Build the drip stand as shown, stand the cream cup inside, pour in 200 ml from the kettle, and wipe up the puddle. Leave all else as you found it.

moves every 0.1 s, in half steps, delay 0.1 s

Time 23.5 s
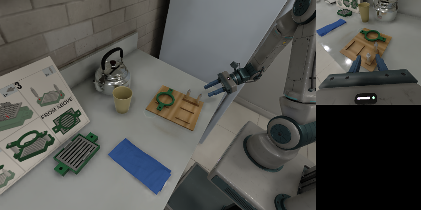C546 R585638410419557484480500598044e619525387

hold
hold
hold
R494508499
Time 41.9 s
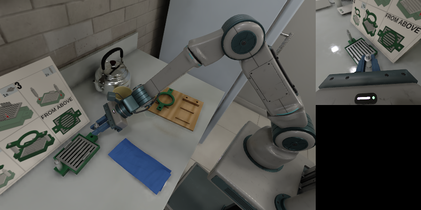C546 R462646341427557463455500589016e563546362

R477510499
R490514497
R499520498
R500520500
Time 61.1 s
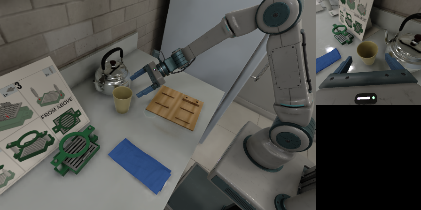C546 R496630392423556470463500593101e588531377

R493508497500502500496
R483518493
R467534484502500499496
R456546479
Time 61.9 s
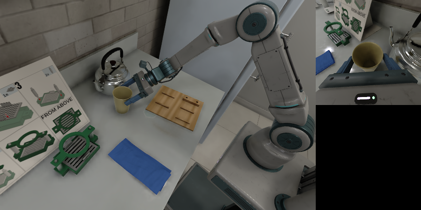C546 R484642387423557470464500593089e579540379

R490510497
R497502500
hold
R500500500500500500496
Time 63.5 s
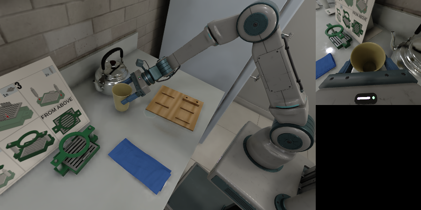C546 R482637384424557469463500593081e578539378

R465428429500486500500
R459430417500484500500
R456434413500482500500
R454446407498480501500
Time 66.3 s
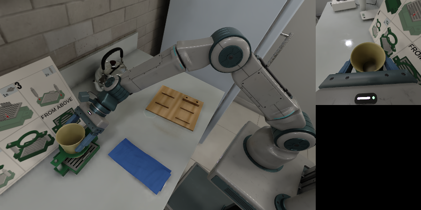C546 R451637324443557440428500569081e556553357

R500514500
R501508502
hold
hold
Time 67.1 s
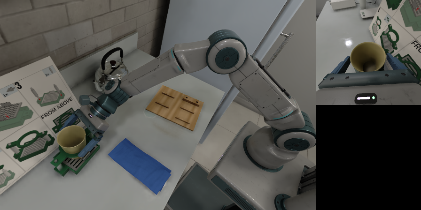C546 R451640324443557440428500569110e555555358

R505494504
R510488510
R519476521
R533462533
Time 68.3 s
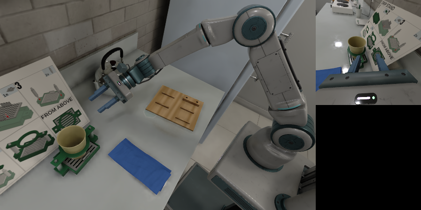C546 R466622356429544445431473568046e573541373

R518496588519504533500
R518496585519504533500
R518494585519506531500
R518494585521506529500
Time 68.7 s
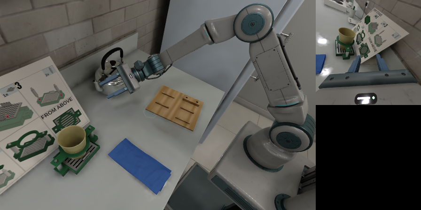C546 R469621374418532453443449564046e578542382

R518494585522508528500
R519494582522508528500
R519492582522510528500
R519492582524510527500
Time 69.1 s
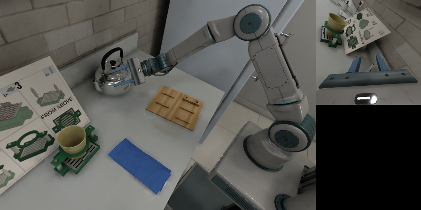C546 R473620392410520462460429557046e582545390

R518490581524512524500
R516490579524512524500
R518490578526512523500
R519490579526514523500
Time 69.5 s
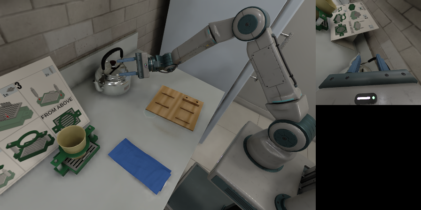C546 R477618409404509473479413546046e585548396

R518488578528514522500
R518490578527516520500
R517490573525516519500
R517490569524514517500
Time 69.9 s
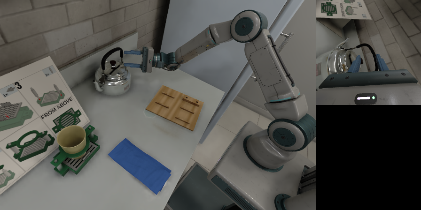C546 R481615426401497485498404529046e588552401

R514492554519512513500
R509494538514510510500
R505498521508506504500
hold
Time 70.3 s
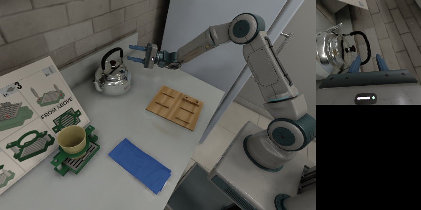C546 R484614436401491492508402516046e589555405

hold
hold
hold
hold
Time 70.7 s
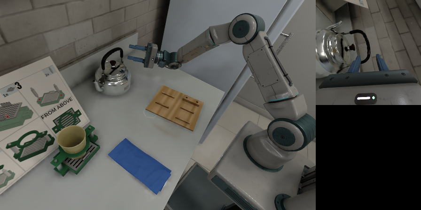C546 R484614437401490493508402515046e589556405

R492498499
R482496498
R466494497
R454494498501500502500
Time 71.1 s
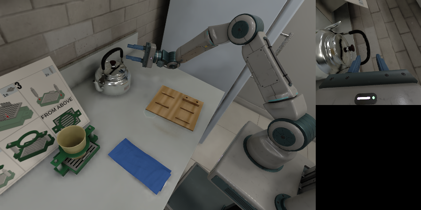C546 R481613436401490493509402515046e588556405

R451494496
R455496495
R459494497
R461496496
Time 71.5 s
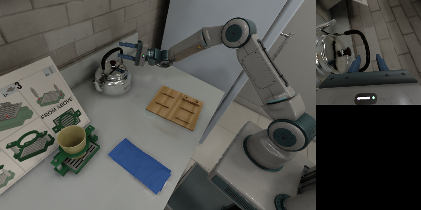C546 R471612436401490492509402515046e584560404

R469498497
R478498496
R489498498
hold
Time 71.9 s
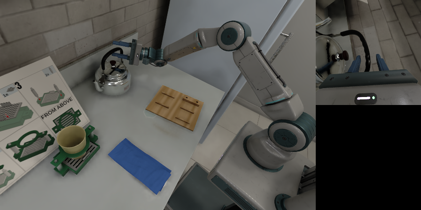C546 R465611435401490492509402515046e580562403

hold
R501500502500500500460
R501500502500500500460
R501500502500500500460
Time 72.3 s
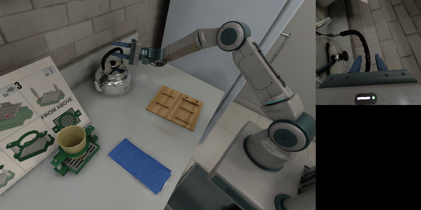C546 R465611435401490493509402515025e580563403

R500496500
hold
hold
hold
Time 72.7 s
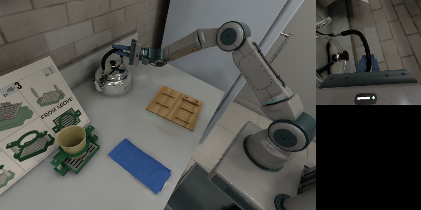C546 R465612435401490492509401514014e580563403

hold
R502494499
hold
hold
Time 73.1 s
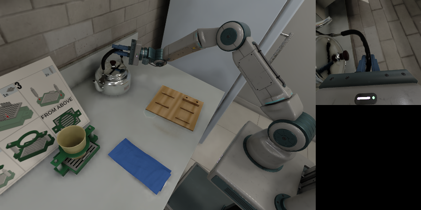C546 R465612435401490492508401514014e580563403

R502482499
R502470499
R506452491
R513442481
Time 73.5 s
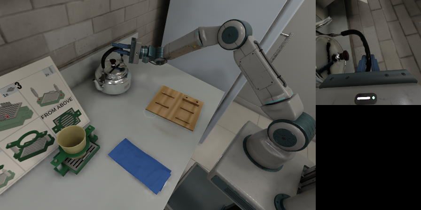C546 R465609435401491492508401514014e581561402

R524446458501498502500e516444471
R535456439504496499500
R538466425506494498500
R536468419507494500500
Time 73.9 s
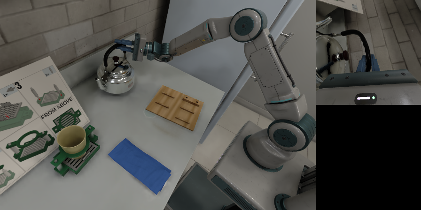C546 R470600425401493491506401511014e584549396

R526470416507492500500
R516470411507492500500
R503468407509492499500
R497468409509492499500
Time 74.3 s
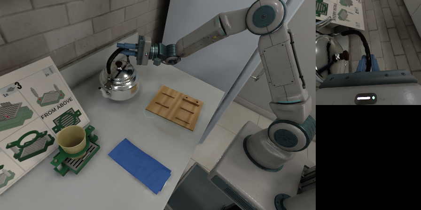C546 R475596410401496486504400506014e589538388

R494466409509492499500
R491470411509492499500
R484468411509492499500
R478470413509492499500
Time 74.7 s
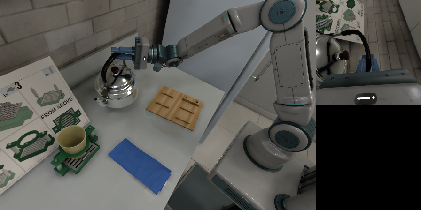C546 R473590388402500480501400497014e590531378

R469470417509492499500
R462470422509492499500
R458472429509494499500
R459474438506494498500
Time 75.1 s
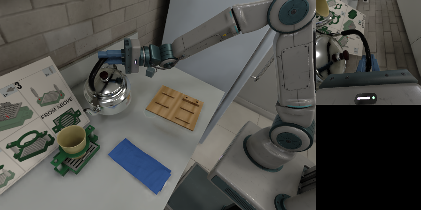C546 R466584371403504474499401490014e589527370

R471480455504496499500
R483486473
R493492490
hold
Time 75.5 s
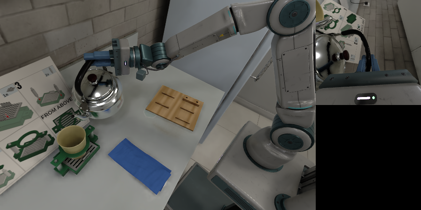C546 R460582363404505473498401487014e586528366

hold
hold
hold
hold
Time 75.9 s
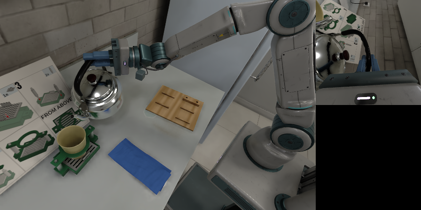C546 R459582363404505473498401487014e586528366

R504496499
R506496501502500499500
hold
R503492500501500502500
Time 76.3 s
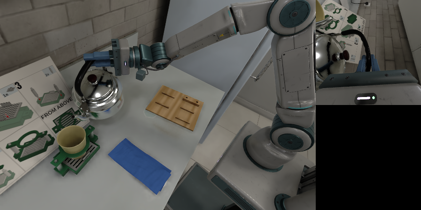C546 R460582363404507473497401486014e586528366

hold
R500496497
R501498494504500499500
R500498490510500498500
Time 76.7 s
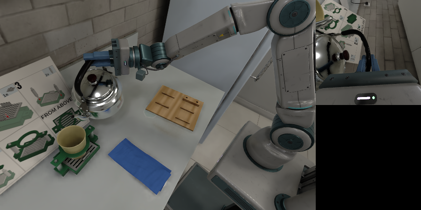C546 R460582362404506473498401486014e586528366

R499498488512500496500
R498498487510502498500
R500498486509502499500
R500496486510500498500
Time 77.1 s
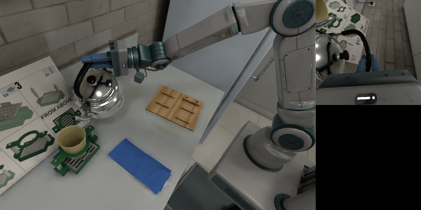C546 R459583360404511474495403478014e586527364

R499496488511500495500
R499496488512502496500
R500496486510502498500
R498496484510500498500
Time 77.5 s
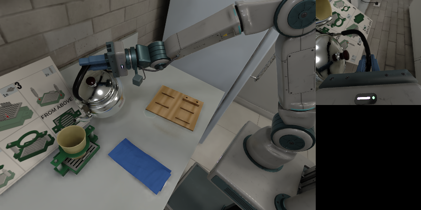C546 R458584357404516476492405471014e586526361

R498492487510500498500
R499490491510500498500
R500490493509500499500
R503494493
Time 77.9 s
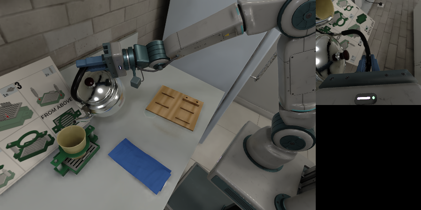C546 R457583355405520477489407464014e587525359

R502496496504500499500
R500496497504500499500
R502494499506500501500
R503494498504500499500
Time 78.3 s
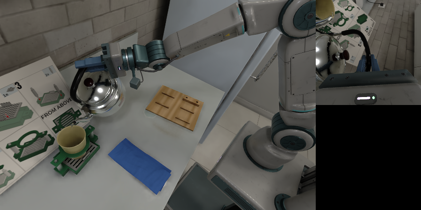C546 R457583354405520478489408463014e587525358

R502496496
R502492496504500499500
R502494496507500500500
hold
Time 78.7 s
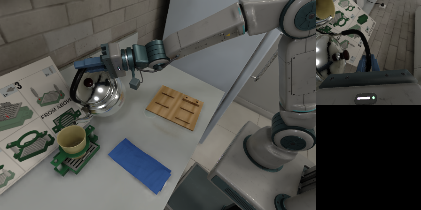C546 R457583353405521478489409461014e587524357

R502494496504500499500
R502494496504500499500
R502494496
R502496496504500499500
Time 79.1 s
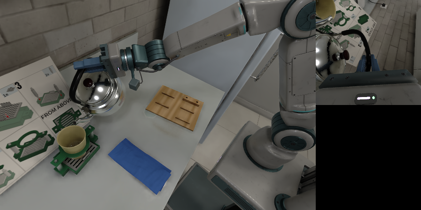C546 R457583352405522479488409459014e587524357

R502496496506500498500
hold
R502492499
R500494497504500499500
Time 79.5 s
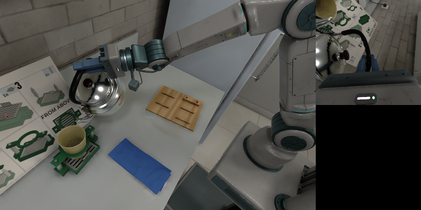C546 R456583352405523479487410458014e587524356

R502494496506500498500
R504494495
R502494496506500501500
R502494496
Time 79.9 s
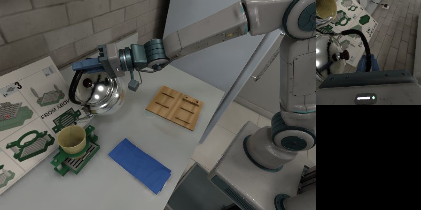C546 R456583351405524480487411456014e587524355

R502496499504500499500
hold
hold
hold
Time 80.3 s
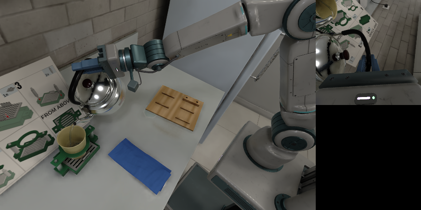C546 R456583351405524480487411456014e587524355

hold
hold
hold
R503494498504500499500
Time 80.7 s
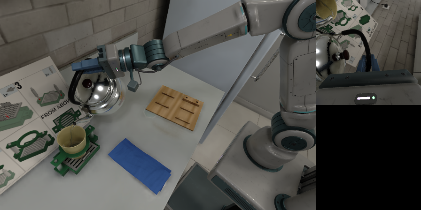C546 R456583351405524480487411456014e587524355

R501492494507500500500
hold
R502494496504500499500
hold
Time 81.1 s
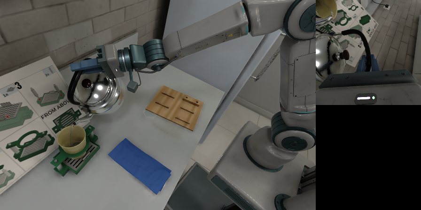C546 R456583350405525480487412454014e587524354

R502494499504500499500
R502494499
hold
R504496499504500499500
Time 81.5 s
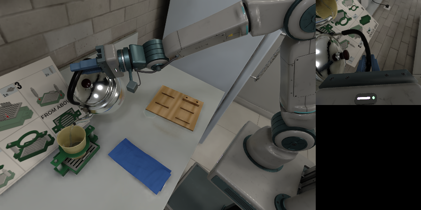C546 R456583350405525481486413454014e587524354

hold
R503494500
hold
hold
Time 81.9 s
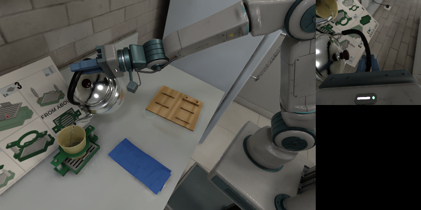C546 R456583350405525481486413453014e587524354

hold
R503494498504500499500
hold
hold
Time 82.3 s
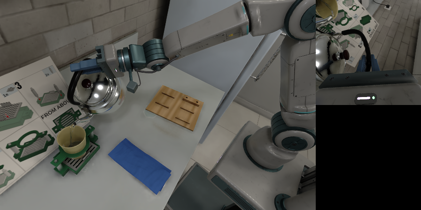C546 R456583349405526481486413453014e587524354

hold
hold
hold
R502496499504500499500
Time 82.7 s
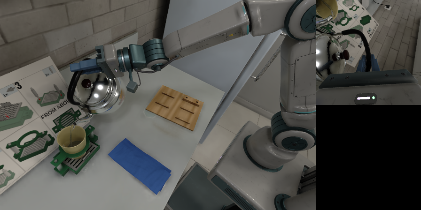C546 R456583349405526481486413453014e587523354

hold
hold
hold
hold
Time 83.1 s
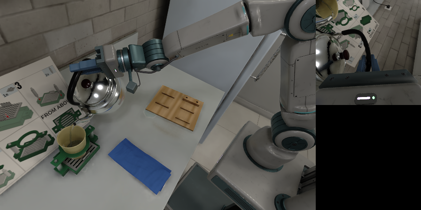C546 R455583349405526481486413452014e587524353

hold
hold
hold
hold
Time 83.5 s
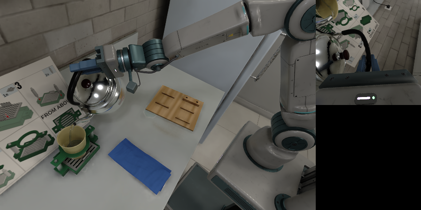C546 R455583349405526481486413452014e587524353

R504494499
hold
hold
hold
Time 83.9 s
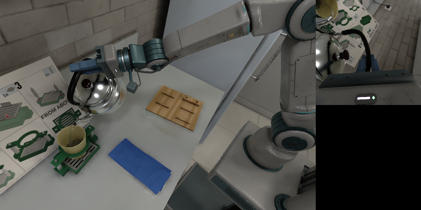C546 R456583349405526481486413452014e587523353

R502496499504500499500
hold
R502494499
hold
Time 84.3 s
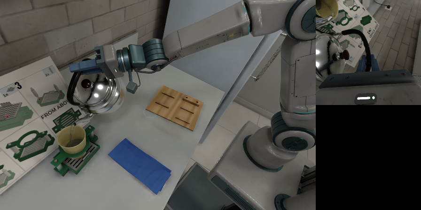C546 R456583349405526481485414451014e587523353

hold
R503496500504500499500
hold
hold
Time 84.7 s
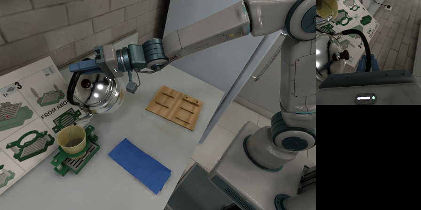C546 R455583349405527481485414451014e587523353

hold
hold
hold
hold
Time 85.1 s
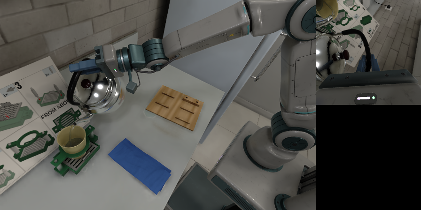C546 R455583349405527481485414451014e587523353

hold
hold
hold
hold
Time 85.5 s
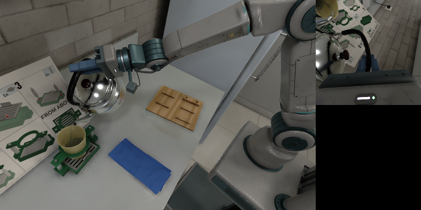C546 R455583349405527481485414451014e587523353

hold
hold
hold
hold
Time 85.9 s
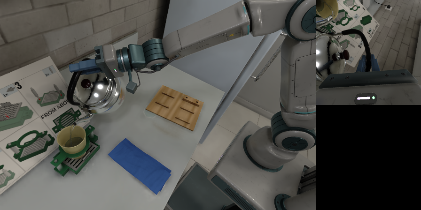C546 R455583349405527481485414451014e587523353

hold
hold
hold
hold
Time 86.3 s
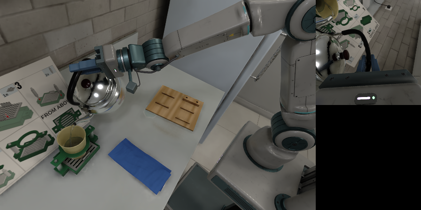C546 R455583349405527481485414451014e587523353

hold
hold
hold
hold
